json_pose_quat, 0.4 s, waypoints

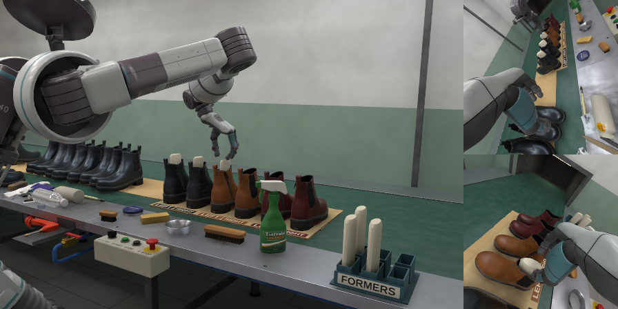R 756 -79 988, 9 7 -99, 20 -98 -5, 41, tips 22 27 153, 30 89 155, 6 87 154. L 444 540 1061, 20 17 -96, -67 74 -1, 60, tips 21 -17 153, 30 -98 155, 6 -98 154. Base. Camera -404 -1236 1253, 71 68 -16, 69 -72 1
{"right": {"position": [0.756, -0.079, 0.988], "rotation": [0.030, -0.993, -0.099, -0.048], "gripper": 0.041, "thumb": [0.022, 0.027, 0.153], "index": [0.030, 0.089, 0.155], "middle": [0.006, 0.087, 0.154]}, "left": {"position": [0.444, 0.540, 1.061], "rotation": [0.126, -0.358, 0.924, 0.043], "gripper": 0.060, "thumb": [0.021, -0.017, 0.153], "index": [0.030, -0.098, 0.155], "middle": [0.006, -0.098, 0.154]}, "base": [0.000, 0.000, 0.000]}

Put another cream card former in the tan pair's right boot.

{"right": {"position": [0.764, -0.242, 1.012], "rotation": [0.036, -0.993, -0.103, -0.041], "gripper": 0.044, "thumb": [0.022, 0.025, 0.153], "index": [0.030, 0.090, 0.154], "middle": [0.006, 0.090, 0.154]}, "left": {"position": [0.444, 0.539, 1.061]}}
